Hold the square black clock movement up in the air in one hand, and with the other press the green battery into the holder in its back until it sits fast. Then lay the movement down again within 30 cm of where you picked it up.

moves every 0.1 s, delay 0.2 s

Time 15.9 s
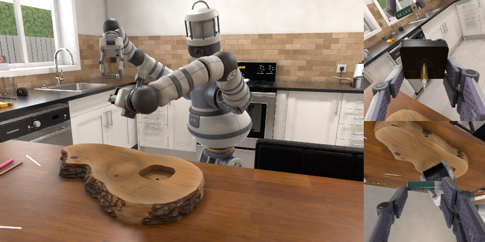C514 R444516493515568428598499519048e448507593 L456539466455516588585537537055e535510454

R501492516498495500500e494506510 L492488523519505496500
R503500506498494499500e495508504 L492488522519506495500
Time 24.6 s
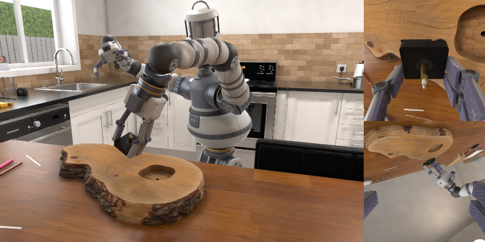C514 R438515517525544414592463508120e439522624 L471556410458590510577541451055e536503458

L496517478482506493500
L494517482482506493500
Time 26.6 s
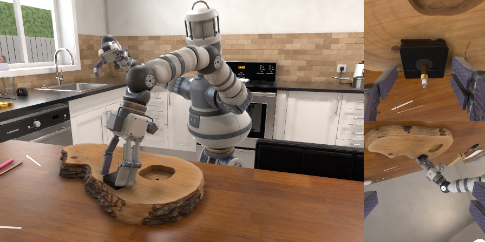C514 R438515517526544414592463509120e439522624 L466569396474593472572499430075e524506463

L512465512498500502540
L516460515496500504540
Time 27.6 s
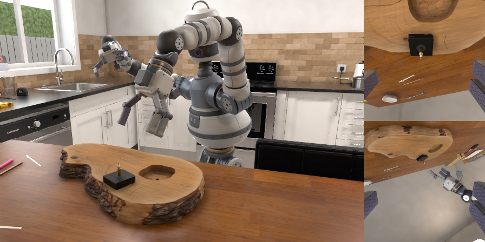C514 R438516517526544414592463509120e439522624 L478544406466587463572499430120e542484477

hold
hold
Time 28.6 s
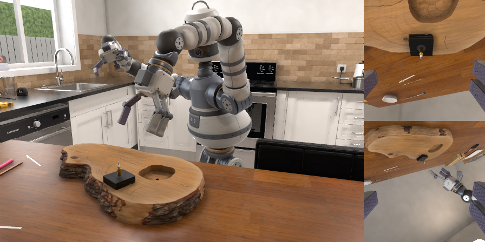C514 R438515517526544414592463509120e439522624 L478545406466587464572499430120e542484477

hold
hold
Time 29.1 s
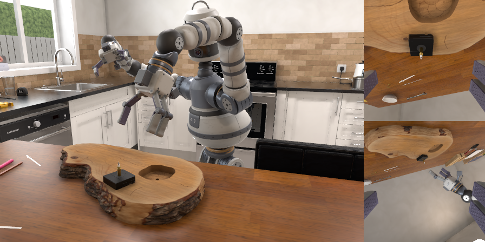C514 R438515517526544414592463509120e439522624 L478545406466587464572499430120e542484477

done
